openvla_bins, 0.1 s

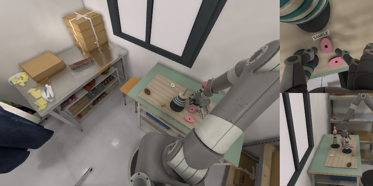R 455 116 887, 0 56 83, 49 72 -49, 57, tips 0 -41 176, 30 122 159, 0 39 178, -30 125 157. Base. Camera 868, 0 -56 -83

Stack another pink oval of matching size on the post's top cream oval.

128 129 130 128 128 128 95 128 128 128 128 128 128 128 128 128 128 128 128 128 128 128
